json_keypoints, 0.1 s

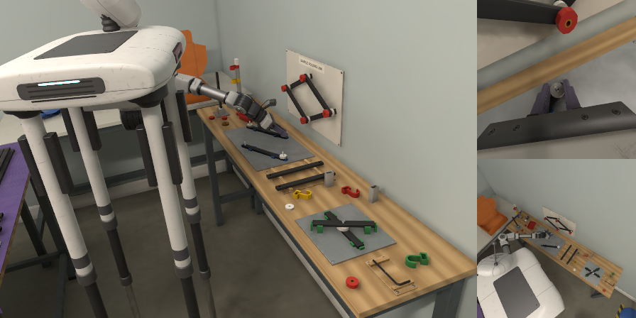R 475 -542 32, 5 -74 -67, -100 -6 0, 26. Base. Camera -1047 -379 723, 88 3 -47, -2 -100 -9
{"arm": {"points": [469.2, -453.3, 112.4, 497.6, -540.8, 32.1, 452.0, -543.7, 32.0]}, "base": [0.0, 0.0, 0.000]}

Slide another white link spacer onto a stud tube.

{"arm": {"points": [469.0, -453.5, 111.8, 505.4, -540.4, 31.4, 443.8, -544.2, 31.3]}, "base": [-0.1, 0.0, 0.000]}
